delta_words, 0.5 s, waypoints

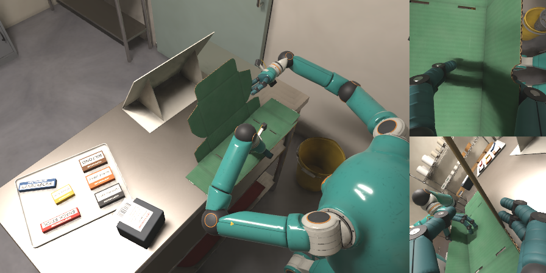R 179 1032 1019, -72 18 -67, -36 73 58, 68, tips 0 -44 146, 12 43 146, -12 41 146. L 218 1130 803, 35 88 33, 75 -5 -66, 71, tips 0 37 147, 12 -41 149, -12 -61 147. Base. Camera 1158, 0 79 61, 100 0 0

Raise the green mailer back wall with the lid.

R right 14 down 16 away 40 tipaway 4 ccw 1 tipright 6 open 23t500489500i500510500m500515500 L down 14 away 1 tipnear 1 tipright 1 open 15t500520498i500484497m500504499 B500500500
